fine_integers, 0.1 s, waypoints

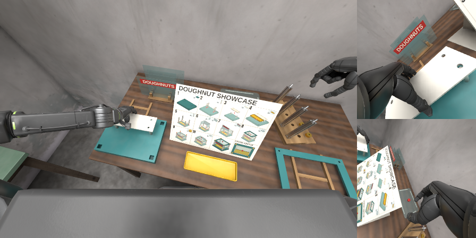R 392 -407 389, 0 0 -100, 91 42 0, 18, tips 12 18 105, 13 61 106, 5 36 62, -8 33 55, -18 33 50. L 461 231 105, 2 1 -100, -98 21 -2, 76, tips 13 7 104, 18 -82 105, 3 -82 105, -11 -83 102, -23 -77 91. Base. Head 0 58. Camera 121 -1 667, 52 0 -85, 0 -100 0
39229,-40748,38896,16904,26466,49,1846,1226,1771,10473,1273,6129,10593,508,3624,6185,-819,3348,5528,-1828,3267,4959,46052,23070,10509,-19625,24281,-103,7621,1258,662,10437,1778,-8202,10548,322,-8236,10538,-1069,-8270,10191,-2276,-7698,9087,0,0,0,2,10184

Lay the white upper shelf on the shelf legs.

39238,-40717,38824,16905,26465,55,1849,1211,1779,10472,1258,6014,10592,505,3636,6208,-822,3340,5528,-1825,3302,4913,46052,23070,9709,-19627,24261,-228,6119,1190,-1760,10748,1765,-6875,10680,337,-7397,10540,-1056,-7963,10282,-2267,-7702,9085,14,76,-7,-47,10115
